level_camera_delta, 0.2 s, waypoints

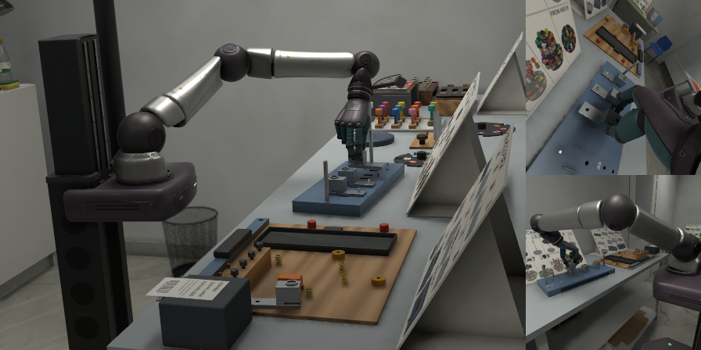R 214 476 1987, 0 100 0, -41 0 -91, 22, tips 15 28 124, 24 65 125, 6 65 126, -10 43 56, -22 42 51. Base. Camera 568, -2 25 97, 100 6 0

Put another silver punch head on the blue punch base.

R500501499498499498486t502529489i498487496m499485494r500500500l500500500
